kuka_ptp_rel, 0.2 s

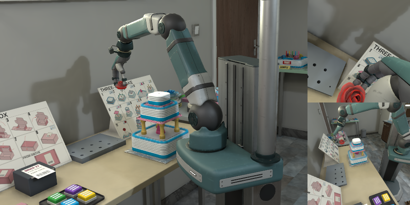R joints 76 25 77 57 -1, 219 -564 1078, -8 26 -96, 25 -93 -27, 44, tips 15 17 124, 24 76 125, 6 76 125. Torso joints 570. Base. Camera 574 1073 1413, -29 -92 -25, -95 31 -5

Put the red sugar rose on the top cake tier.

PTP_REL {A1 2.86, A2 -5.48, A3 5.35, A4 0.22, A5 -3.57}
GRIP(29.2)
